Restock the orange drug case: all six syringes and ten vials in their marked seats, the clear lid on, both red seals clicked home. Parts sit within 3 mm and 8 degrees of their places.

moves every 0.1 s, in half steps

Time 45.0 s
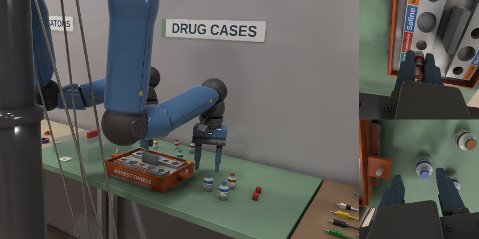C514 R524597491499600500599501485048e471550433 L476594531499600500448500415015e401550509

R513508492501482498500 L510506491
hold
R500500500498498499500
hold
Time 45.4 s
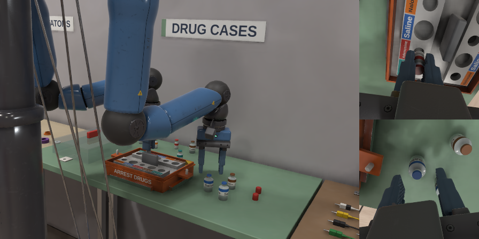C514 R527598490500600500600500497048e471550434 L478596529500600500448500415015e401550509

hold
R497514501 L500504500
R495528502 L498508499
R495538502 L498516499
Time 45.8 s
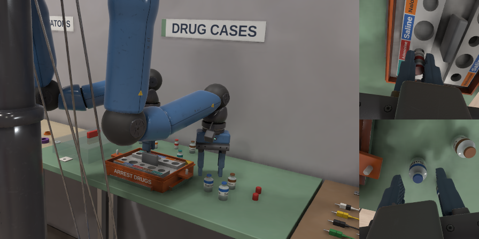C514 R527601490500600499600500497048e471550433 L478597529500600500448500415015e401550508

R497542501 L497520501
R500534500 L499518502
R500520500502500501473 L500514500498500499510
R500508500 L501508498498500499508
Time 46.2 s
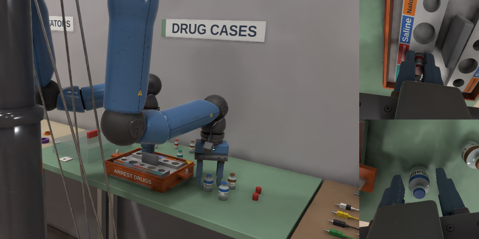C514 R526609490500600500600500497048e471549433 L477601529500600500448500415015e400550508

hold
L500498500
hold
hold
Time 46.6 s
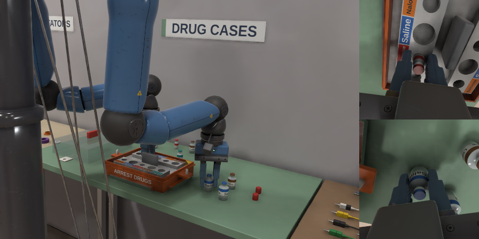C514 R526609490500600500600500498027e471549433 L477601529500600499448499415023e400550508

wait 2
R500498500 L500498500
R499486502 L500486500
R497468503500498500500 L500470500
R485444512500490500500 L501458504
